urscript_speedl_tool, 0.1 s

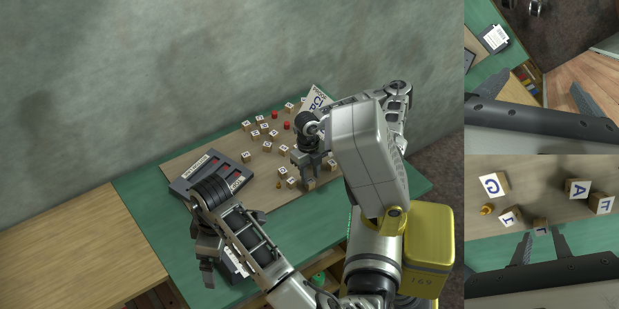R 191 1392 1169, 9 98 -15, 84 0 54, 36. L -70 1005 635, 0 100 0, -23 0 -97, 110. Base. Camera 1453, -3 74 67, 100 4 0

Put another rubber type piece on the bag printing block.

speedl(in_tool([0.004, 0.005, 0.047, 0.00, 0.00, 0.00]), a=5) # right
rq_move(172) # right
speedl(in_tool([0.000, 0.000, 0.000, 0.00, 0.00, 0.00]), a=5) # left
rq_move(0) # left
set_base([0.000, 0.000, 0.00])
